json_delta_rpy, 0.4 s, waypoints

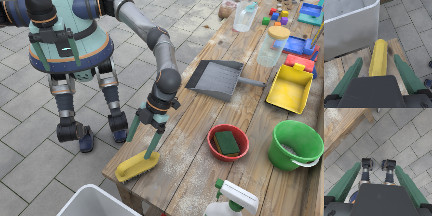R 410 30 299, 0 0 -100, 0 -100 0, 80. L 655 209 137, 27 -47 -84, -87 -50 1, 72. Camera 1026 183 731, -64 17 -75, 25 97 1

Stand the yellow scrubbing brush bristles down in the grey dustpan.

{"right": {"position": {"x": -0.1, "y": 0.1, "z": 0.1}}, "left": {"position": {"x": 1.8, "y": -3.6, "z": -6.6}, "rotation": {"roll": -0.1, "pitch": 0.2, "yaw": -1.1}, "grip": 0.77}}
